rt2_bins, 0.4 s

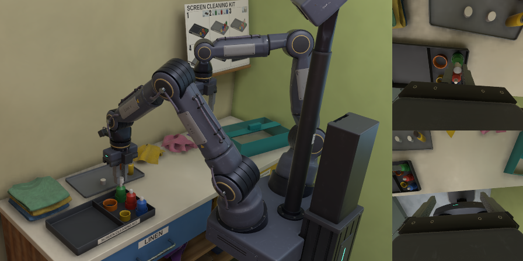R 376 28 292, 0 0 -100, 0 -100 0, 110. L 457 314 90, 0 0 -100, 1 -100 0, 21. Base. Camera -549 1070 854, 61 -68 -41, -72 -69 7

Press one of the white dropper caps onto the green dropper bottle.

0 128 128 128 128 128 128 0 128 128 120 128 128 128 254 128 128 128
